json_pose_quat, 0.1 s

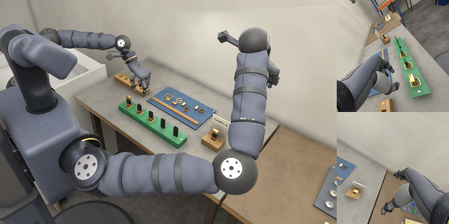R 579 -321 333, 0 0 -100, 100 0 0, 96, tips 15 -12 123, 21 106 124, 4 106 125, -13 107 122, -28 104 102. L 486 155 96, -12 -7 -99, -24 97 -4, 18, tips 15 -24 124, 15 -70 125, 6 -43 73, -10 -40 66, -22 -40 59. Base. Camera -74 -611 802, 53 54 -66, 73 -68 3
{"right": {"position": [0.579, -0.321, 0.333], "rotation": [0.000, 0.707, 0.707, 0.000], "gripper": 0.096, "thumb": [0.015, -0.012, 0.123], "index": [0.021, 0.106, 0.124], "middle": [0.004, 0.106, 0.125], "ring": [-0.013, 0.107, 0.122], "little": [-0.028, 0.104, 0.102]}, "left": {"position": [0.486, 0.155, 0.096], "rotation": [0.062, 0.119, -0.991, 0.028], "gripper": 0.018, "thumb": [0.015, -0.024, 0.124], "index": [0.015, -0.070, 0.125], "middle": [0.006, -0.043, 0.073], "ring": [-0.010, -0.040, 0.066], "little": [-0.022, -0.040, 0.059]}, "base": [0.000, 0.000, 0.000]}

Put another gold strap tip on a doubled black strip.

{"left": {"position": [0.542, 0.142, 0.081], "rotation": [0.125, 0.175, -0.975, 0.051], "thumb": [0.015, -0.023, 0.124], "middle": [0.006, -0.044, 0.074], "little": [-0.021, -0.039, 0.060]}}
